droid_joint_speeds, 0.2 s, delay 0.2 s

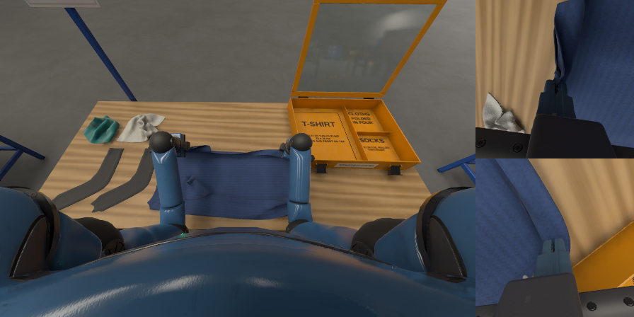R joints 3 5 114 0 -98 -73, 523 -238 55, 36 -2 -93, 87 -34 35, 2. L joints 6 3 128 4 -101 -94, 512 244 129, 50 -1 -87, -87 -1 -50, 3. Torso joints 637. Base. Head 0 60. Camera 97 0 746, 50 0 -87, 0 -100 0

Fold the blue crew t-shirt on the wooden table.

[0.01, -0.21, 0.16, 0.02, 0.22, -0.16, 0.95, 0.05, -0.39, 0.23, 0.01, 0.24, -0.24, 1.00, 0.000, 0.000, 0.000, 0.00, 0.00, 0.00]
